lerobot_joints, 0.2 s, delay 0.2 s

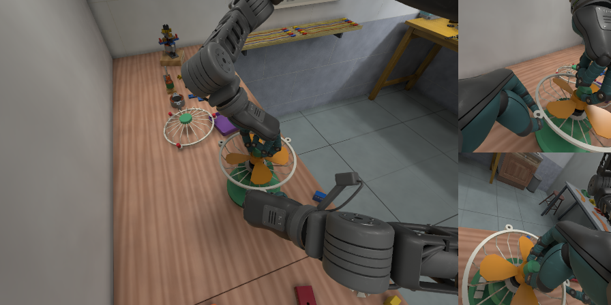R joints 47 20 -66 87 87 -90 -86, 392 2 173, 0 0 -100, -82 57 0, 17, tips 15 30 124, 24 62 126, 6 63 125, -10 42 56. L joints 1 32 -21 104 71 -56 -1, 427 104 146, -30 -57 -76, -88 48 0, 3, tips 14 -34 124, 16 -60 125, 7 -44 63, -10 -42 56. Torso joints 485. Base. Camera 568 296 560, -21 -61 -76, -94 34 -1
{"right_j1.pos": 46.7, "right_j2.pos": 19.8, "right_j3.pos": -66.4, "right_j4.pos": 87.2, "right_j5.pos": 86.6, "right_j6.pos": -90.3, "right_j7.pos": -86.4, "right_grip.pos": 18, "right_thumb_x.pos": 14.5, "right_thumb_y.pos": 29.6, "right_thumb_z.pos": 123.7, "right_index_x.pos": 23.8, "right_index_y.pos": 61.5, "right_index_z.pos": 125.9, "right_middle_x.pos": 6.5, "right_middle_y.pos": 62.6, "right_middle_z.pos": 124.9, "right_ring_x.pos": -10.1, "right_ring_y.pos": 42.1, "right_ring_z.pos": 56.2, "left_j1.pos": 1.2, "left_j2.pos": 32.2, "left_j3.pos": -21.3, "left_j4.pos": 104.1, "left_j5.pos": 71.2, "left_j6.pos": -56.5, "left_j7.pos": -1.2, "left_grip.pos": 3, "left_thumb_x.pos": 14.4, "left_thumb_y.pos": -34.1, "left_thumb_z.pos": 124.0, "left_index_x.pos": 15.6, "left_index_y.pos": -59.5, "left_index_z.pos": 125.5, "left_middle_x.pos": 6.9, "left_middle_y.pos": -44.4, "left_middle_z.pos": 63.4, "left_ring_x.pos": -10.1, "left_ring_y.pos": -42.2, "left_ring_z.pos": 56.1, "t1.pos": 484.7, "forward.pos": 0.0, "left.pos": 0.0, "turn_left.pos": 0.0}

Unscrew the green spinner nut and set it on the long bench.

{"right_j1.pos": 65.2, "right_j2.pos": 7.1, "right_j3.pos": -90.9, "right_j4.pos": 74.4, "right_j5.pos": 94.5, "right_j6.pos": -105.0, "right_j7.pos": -131.0, "right_grip.pos": 2, "right_thumb_x.pos": 18.1, "right_thumb_y.pos": 58.0, "right_thumb_z.pos": 112.0, "right_index_x.pos": 20.6, "right_index_y.pos": 44.1, "right_index_z.pos": 118.8, "right_middle_x.pos": 5.8, "right_middle_y.pos": 48.9, "right_middle_z.pos": 118.7, "right_ring_x.pos": -10.1, "right_ring_y.pos": 42.1, "right_ring_z.pos": 56.2, "left_j1.pos": 1.1, "left_j2.pos": 32.2, "left_j3.pos": -21.2, "left_j4.pos": 104.1, "left_j5.pos": 71.3, "left_j6.pos": -56.4, "left_j7.pos": -1.3, "left_grip.pos": 0, "left_thumb_x.pos": 16.5, "left_thumb_y.pos": -51.1, "left_thumb_z.pos": 118.5, "left_index_x.pos": 18.4, "left_index_y.pos": -42.0, "left_index_z.pos": 118.8, "left_middle_x.pos": 6.8, "left_middle_y.pos": -44.4, "left_middle_z.pos": 63.3, "left_ring_x.pos": -10.1, "left_ring_y.pos": -42.2, "left_ring_z.pos": 56.1, "t1.pos": 485.2, "forward.pos": -0.1, "left.pos": 0.0, "turn_left.pos": 0.0}
